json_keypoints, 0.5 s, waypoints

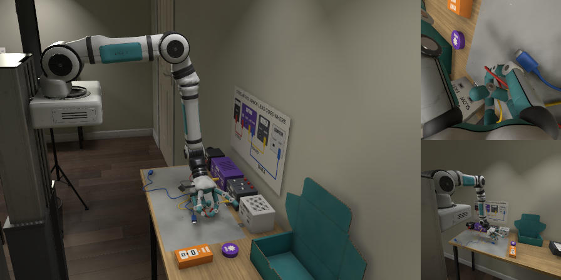R 518 -191 32, 8 -66 -74, 52 66 -54, 84, tips 0 -124 124, 3 -5 137, -12 -17 93, -5 1 137, -111 -36 130. Base. Camera 178 -1149 745, 30 88 -37, 95 -30 5
{"arm": {"points": [508.6, -111.0, 120.7, 491.0, -225.3, 59.7, 544.7, -156.2, 3.4], "thumb": [0.0, -123.9, 123.6], "index": [2.6, -4.8, 136.7], "middle": [-12.0, -16.7, 93.3], "ring": [-5.5, 1.4, 137.5], "little": [-111.0, -36.1, 129.6]}, "base": [0.0, 0.0, 0.000]}

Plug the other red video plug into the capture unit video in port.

{"arm": {"points": [503.8, -130.9, 120.2, 486.0, -246.1, 59.8, 540.7, -175.3, 2.3], "thumb": [0.0, -124.5, 123.2], "index": [-9.4, 3.4, 125.8], "middle": [-12.0, -16.7, 93.4], "ring": [5.7, -7.7, 126.7], "little": [-112.7, -36.1, 128.4]}, "base": [-0.2, -0.3, 0.000]}
